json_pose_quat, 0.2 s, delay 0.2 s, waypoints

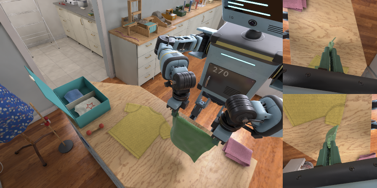R 528 -83 259, 0 0 -100, -100 0 0, 6. L 532 127 267, 0 1 -100, 100 -1 0, 5. Base. Camera 955 98 818, -51 -50 -70, -70 71 0
{"right": {"position": [0.528, -0.083, 0.259], "rotation": [0.000, -0.708, 0.707, -0.002], "gripper": 0.006}, "left": {"position": [0.532, 0.127, 0.267], "rotation": [0.004, -0.710, -0.705, -0.002], "gripper": 0.005}, "base": [0.000, 0.000, 0.000]}

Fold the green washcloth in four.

{"right": {"position": [0.494, -0.090, 0.260], "rotation": [-0.001, -0.707, 0.707, -0.001]}, "left": {"position": [0.496, 0.120, 0.268], "rotation": [0.003, -0.714, -0.700, 0.000]}}
